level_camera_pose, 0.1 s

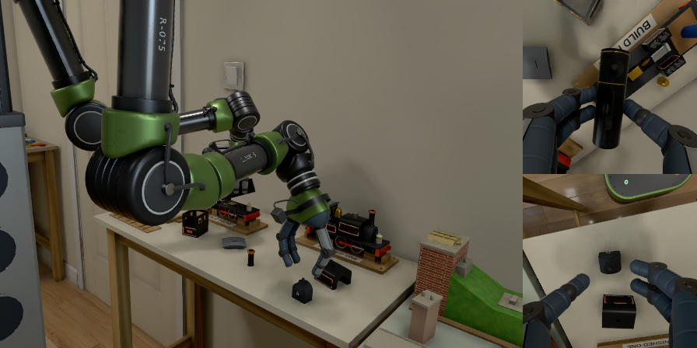R 98 373 753, 0 100 0, -68 0 73, 44, tips 0 -31 145, 12 30 147, -12 30 146. L -46 329 1124, 1 100 9, -7 -9 99, 25, tips 0 21 145, 12 -21 147, -12 -21 146. Base. Camera 452, 1 25 97, 100 -4 0
R525593438500600500432500573044t500500500i500500500m500500500 L489582531501600509493491599025t500500500i500500500m500500500 B500500500

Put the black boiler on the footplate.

Rt500501500i500499500 L485583536491598516526487596010t500489496i500511497m500510497
